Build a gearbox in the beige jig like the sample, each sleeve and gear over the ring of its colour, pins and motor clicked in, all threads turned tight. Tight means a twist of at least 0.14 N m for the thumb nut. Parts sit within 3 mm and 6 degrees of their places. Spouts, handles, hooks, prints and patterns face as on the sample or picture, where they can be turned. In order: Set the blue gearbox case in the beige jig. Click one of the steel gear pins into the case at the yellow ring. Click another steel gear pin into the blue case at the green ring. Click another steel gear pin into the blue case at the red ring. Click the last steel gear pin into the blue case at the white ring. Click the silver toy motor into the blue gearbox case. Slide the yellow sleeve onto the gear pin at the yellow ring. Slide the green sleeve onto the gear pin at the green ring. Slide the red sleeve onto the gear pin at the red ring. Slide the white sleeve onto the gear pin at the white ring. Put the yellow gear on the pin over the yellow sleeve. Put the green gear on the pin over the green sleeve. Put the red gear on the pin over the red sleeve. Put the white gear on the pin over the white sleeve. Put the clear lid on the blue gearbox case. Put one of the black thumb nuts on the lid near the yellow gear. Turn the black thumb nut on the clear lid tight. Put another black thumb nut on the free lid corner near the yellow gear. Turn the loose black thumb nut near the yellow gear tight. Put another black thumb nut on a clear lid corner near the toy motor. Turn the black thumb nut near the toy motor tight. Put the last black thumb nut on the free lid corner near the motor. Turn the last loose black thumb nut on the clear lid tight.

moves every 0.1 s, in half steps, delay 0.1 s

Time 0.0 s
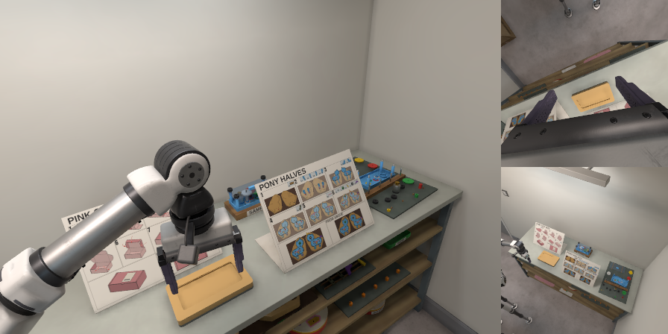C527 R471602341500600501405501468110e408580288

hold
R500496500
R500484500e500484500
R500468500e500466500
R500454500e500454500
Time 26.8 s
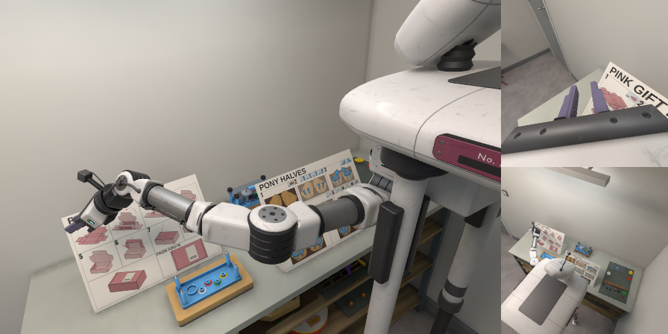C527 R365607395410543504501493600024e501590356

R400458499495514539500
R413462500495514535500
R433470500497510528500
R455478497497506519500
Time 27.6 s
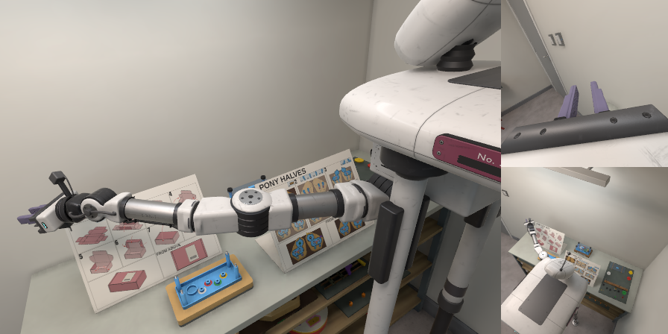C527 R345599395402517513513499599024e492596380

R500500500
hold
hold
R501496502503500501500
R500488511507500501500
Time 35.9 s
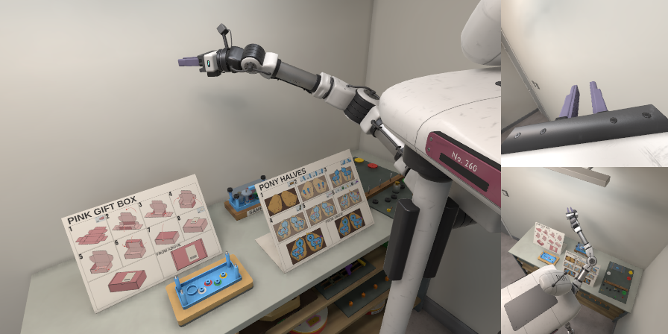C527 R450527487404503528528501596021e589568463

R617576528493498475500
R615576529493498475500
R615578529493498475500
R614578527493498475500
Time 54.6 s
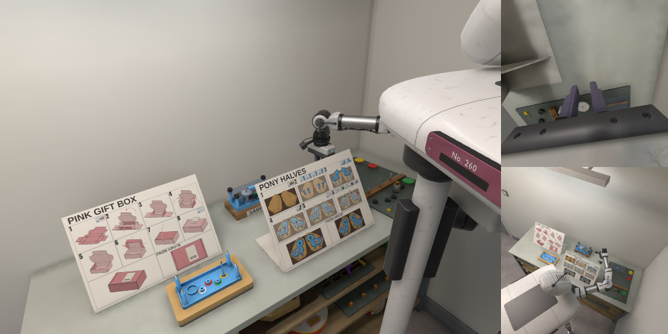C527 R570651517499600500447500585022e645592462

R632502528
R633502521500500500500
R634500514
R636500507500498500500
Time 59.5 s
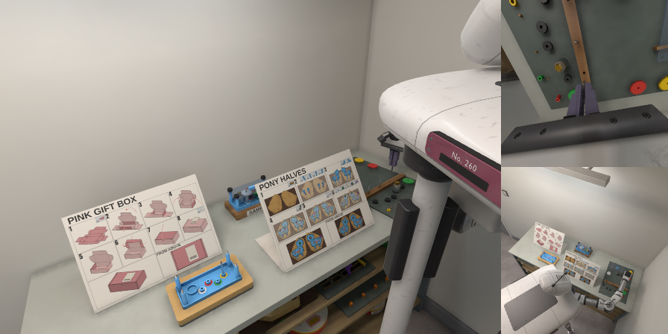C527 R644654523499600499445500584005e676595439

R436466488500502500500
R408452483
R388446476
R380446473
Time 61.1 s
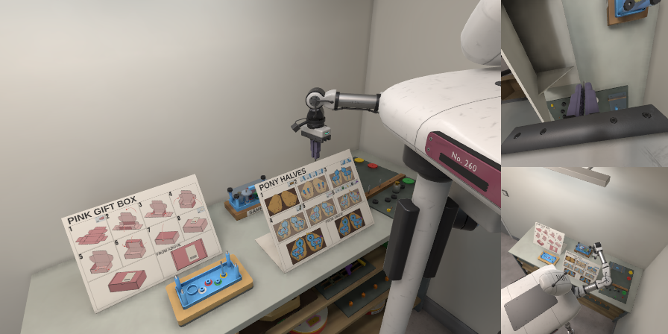C527 R548623496500600499448501585005e631573463

R373492443
R375496441
R378500435500502500500
R381502431
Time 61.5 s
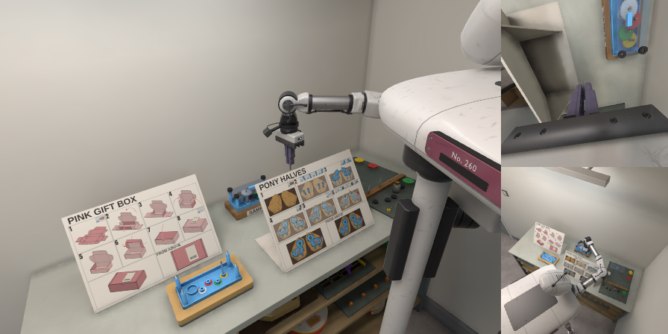C527 R522622483501600499449501586005e610572466

R385504425
R387508420
R393512413
R400516408501502502500
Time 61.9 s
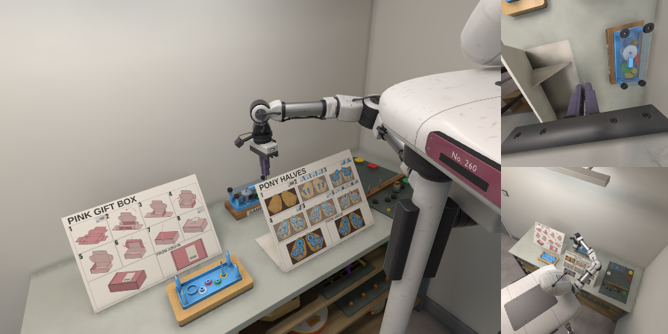C527 R498624466501600499449502586005e588572464

R406520403
R414524395
R424530389
R433534385500502500500
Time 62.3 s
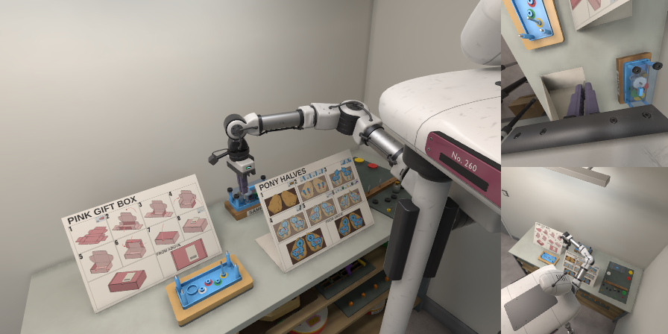C527 R480629445501600499450501587005e569573458

R441538382
R446542379
R449546380
R450550382
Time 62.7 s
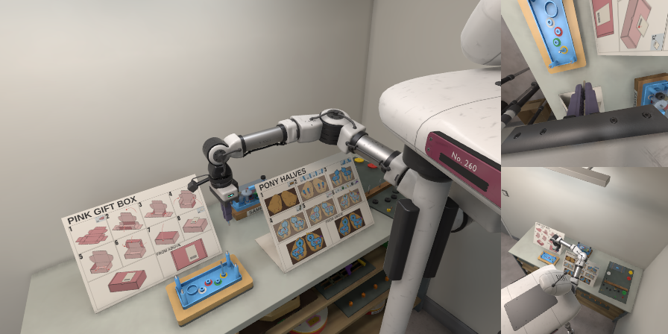C527 R468638420501600500451501587005e553577450

R454562392498502501500
R461580408
R474588439
R488582472
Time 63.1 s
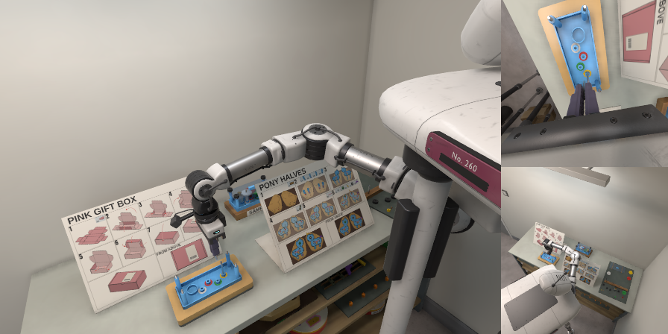C527 R460653401502600499452502588005e540585441

R498562494
R500542500
R500526500
R500518500
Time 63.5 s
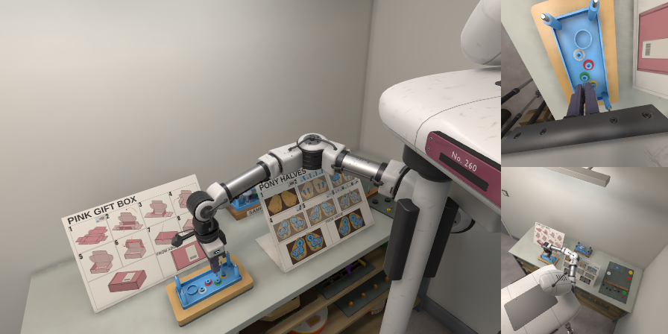C527 R460663400501600499452502588005e539590440

R501512502
hold
R500502500
R500502500
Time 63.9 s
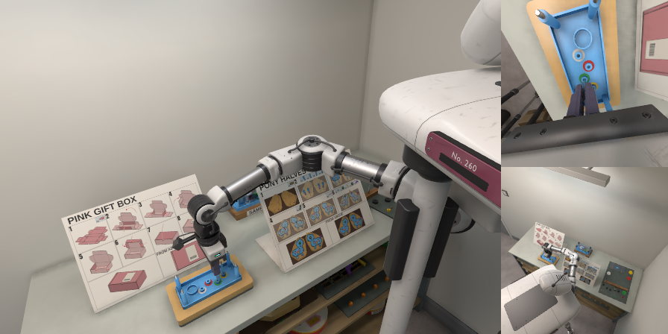C527 R460665400501600499452501588005e539591440

hold
hold
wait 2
R500504500
R500506500
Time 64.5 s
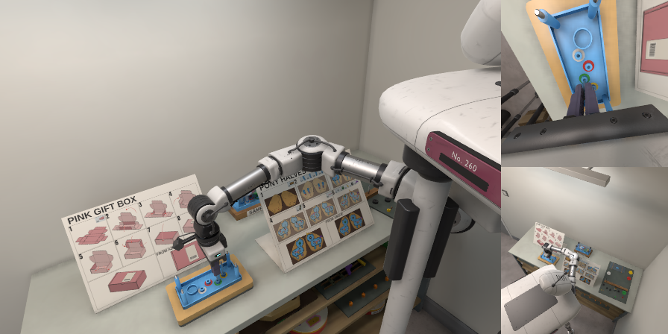C527 R460666401501600499452501588005e539591441

R500508500
R500508500
R500510500
R500510500
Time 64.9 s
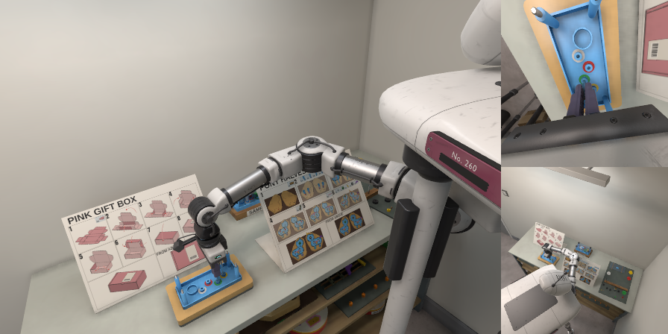C527 R460667400501600499452501588005e539592440

R500512500
R500516500
R500520500
R501520502
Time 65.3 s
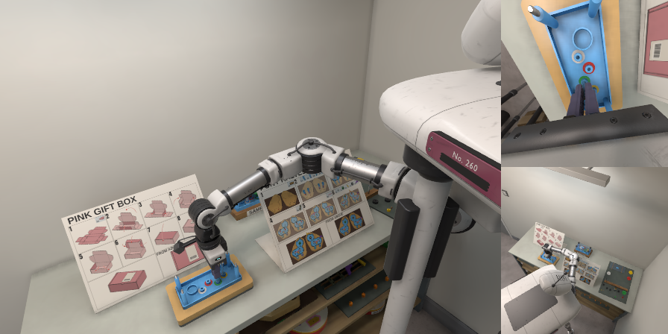C527 R460669400501600499452501588005e539593440

R501516502
R501514502
R501510502
R501508502
R501506502
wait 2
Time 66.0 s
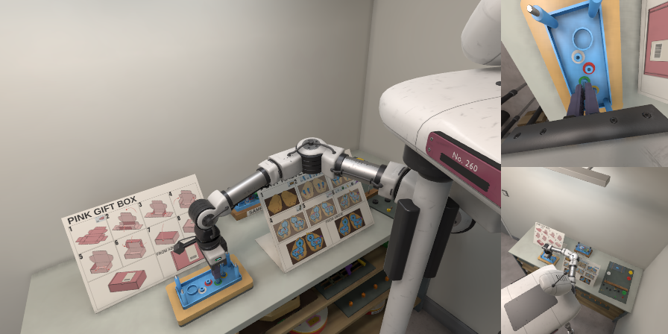C527 R460669400501600499452501588005e539593440

R500502500
R500498500
R501496502
R501494502
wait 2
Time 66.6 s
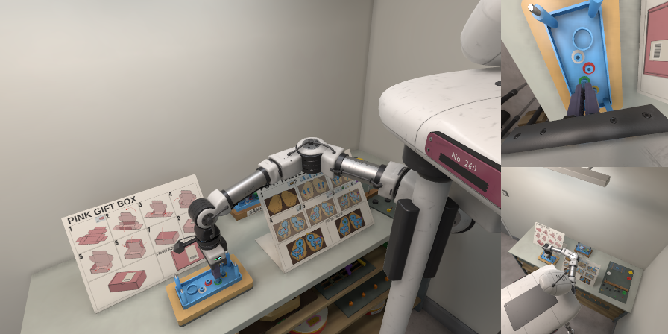C527 R460668400501600499452502588005e539593440

hold
R500502500
R500504500500500500513
R500504500
hold
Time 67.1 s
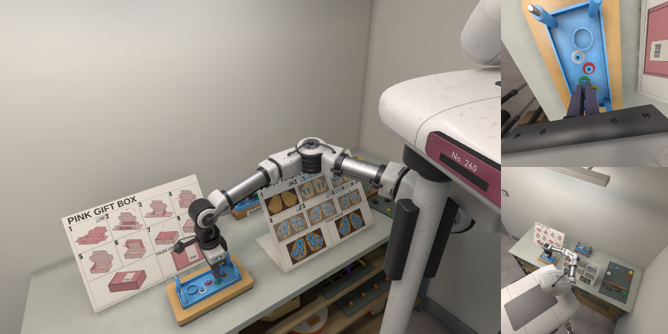C527 R460669400501600499452502588005e539593441

hold
hold
hold
hold
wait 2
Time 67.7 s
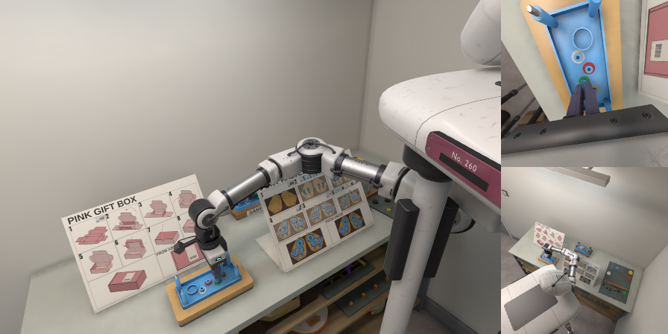C527 R460669401501600499452502588018e539593440

hold
R500496500
R500476500
R502450504500500500504
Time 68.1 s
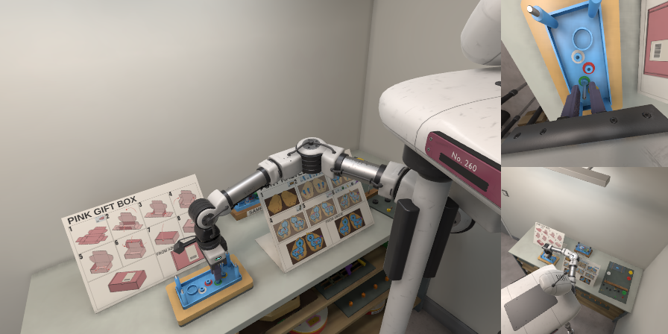C527 R460667401501600499452502588018e539592440

R508420518
R516404537
R526408567
R535424592502498499500
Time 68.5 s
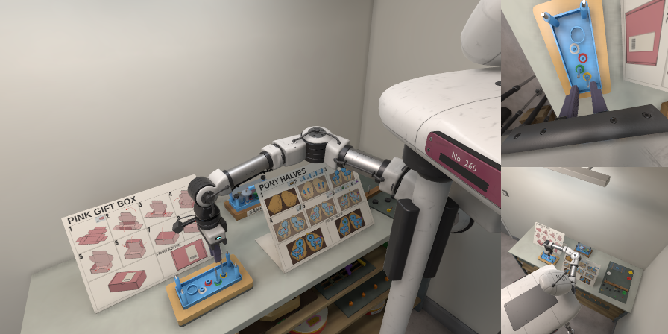C527 R463649408501600499452501588022e545583445

R539436607
R540442609
R544446612
R545450611
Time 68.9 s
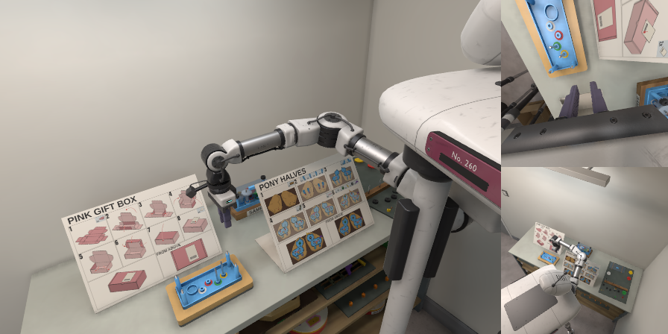C527 R471636431500600499451501587022e558577454

R552454611500498500500
R559458607
R569462605
R576468600
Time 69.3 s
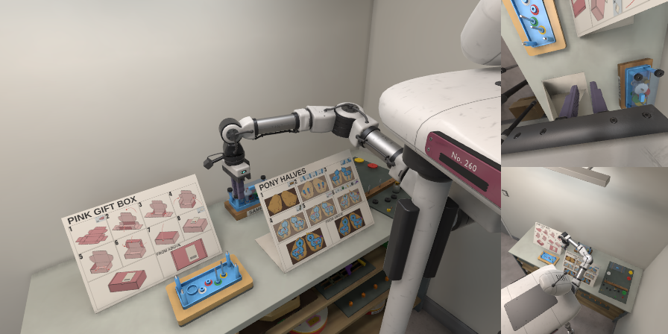C527 R483627453500600499450501587022e574573460

R582472595
R589476592501498497500
R596482587
R600486581
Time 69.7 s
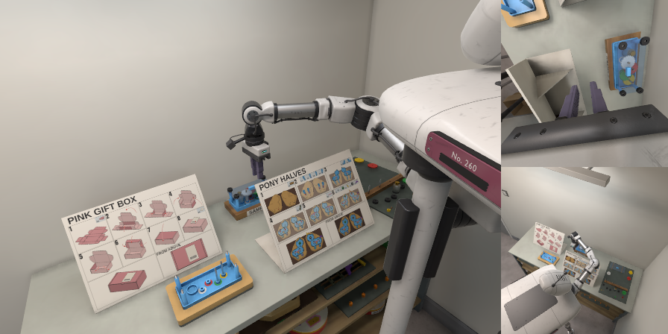C527 R502622472500600499449501586022e591571465

R605490577
R608492574500498500500
R611498570
R613502565
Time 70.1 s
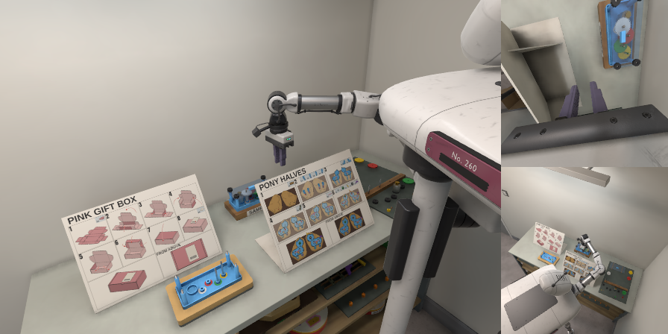C527 R524621488500600499448500586022e611571466

R616504562
R617508559500498500500
R619514554
R619518549
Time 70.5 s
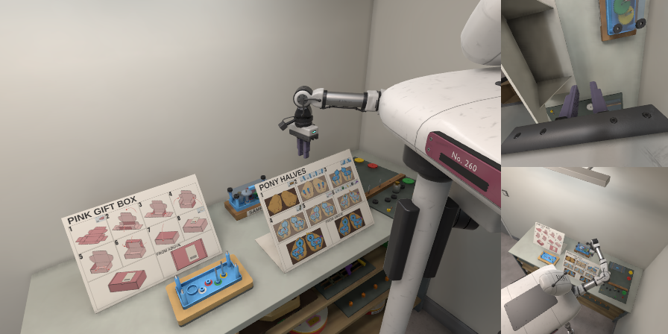C527 R549622500499600499448500585022e631574464

R621522544499498498500
R621526539
R623534532
R622538526
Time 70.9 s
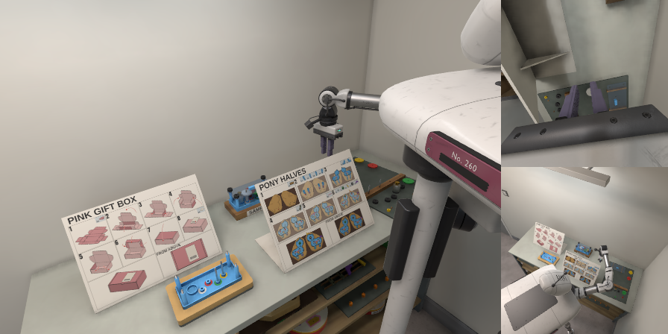C527 R574628509499600499447500585022e648578458

R619544519
R619548514500498500500
R619554510
R619556508
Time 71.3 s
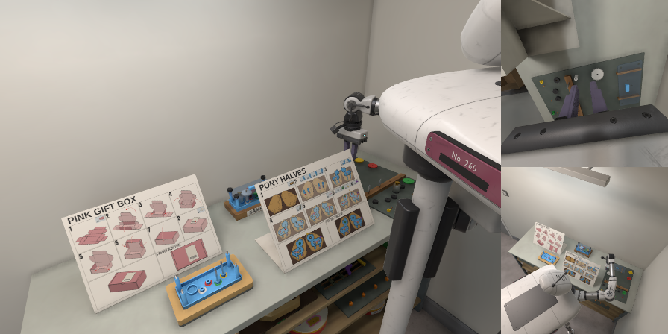C527 R599638512499600499446500584022e664584449

R616560507
R612564507500498500500
R600570505
R584572503
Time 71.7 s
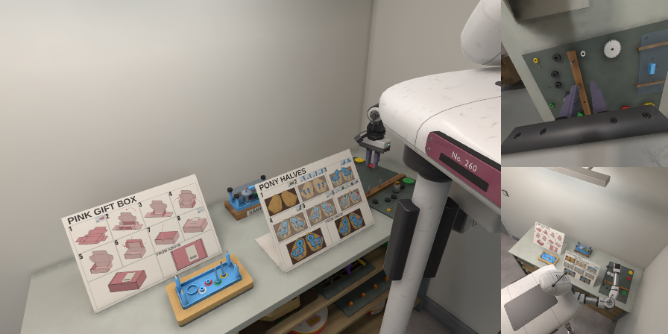C527 R622651513498600499445500584022e675592439

R551562502
R520548502
R503526501
R500510500
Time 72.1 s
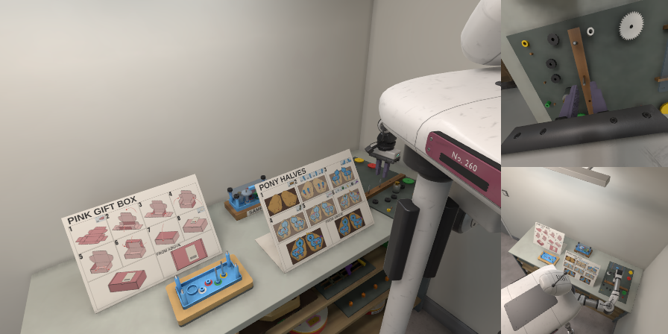C527 R629662513499600499445500584022e677597437

hold
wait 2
R500514500
R500530500
R500542500
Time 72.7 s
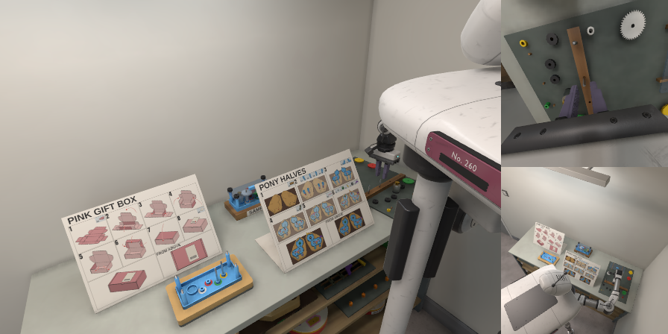C527 R629664513499600500445500584022e677598437

R500542500
R500536500
R500524500
R500512500
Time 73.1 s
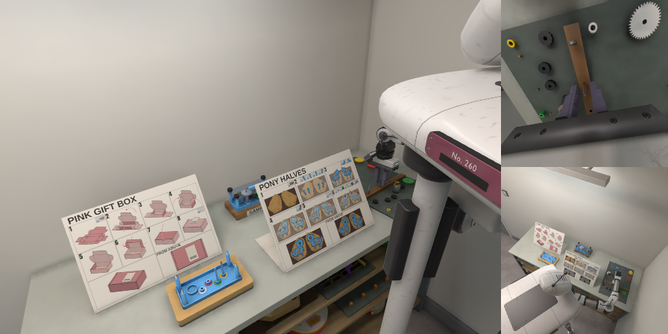C527 R629672513499600499445500584022e677602437

hold
hold
R500500500499500498478
hold
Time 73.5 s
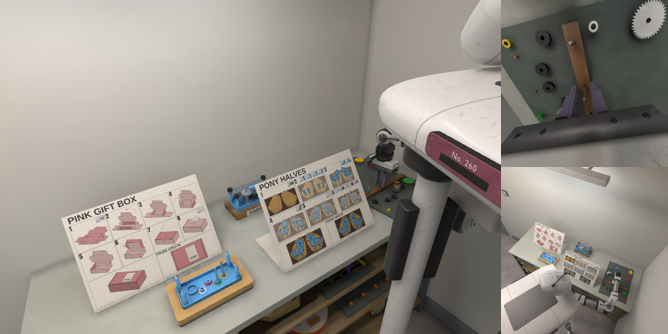C527 R629673513499600499445500584022e677602438

hold
hold
hold
hold
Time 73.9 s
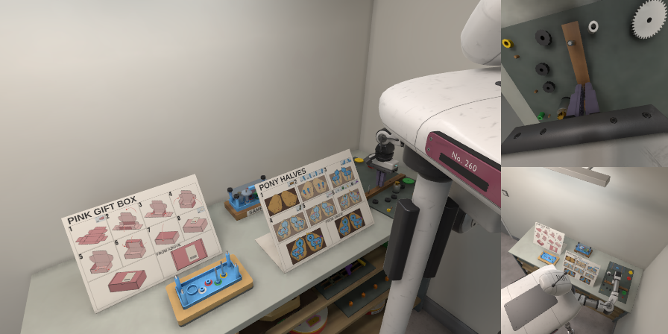C527 R629673513500600499445500584005e677602438

R500496500
R500482500
R500462500
R500442500
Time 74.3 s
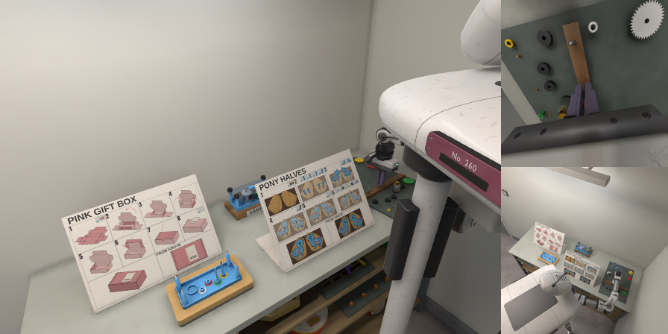C527 R629669513500600499445500584005e677600438

R501430502
R502434499
R502448499e502482495
R500472500
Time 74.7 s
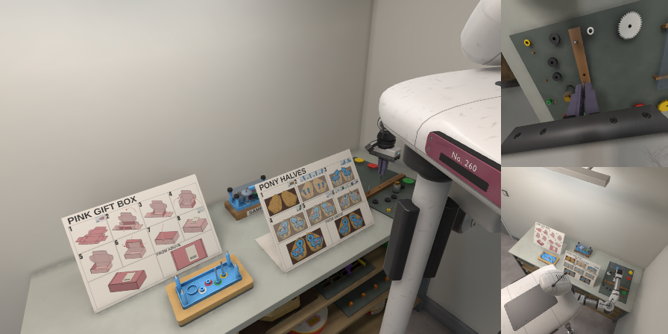C527 R629656513499600499445500584005e677594437

hold
hold
R500500500
R498498501
R482484503
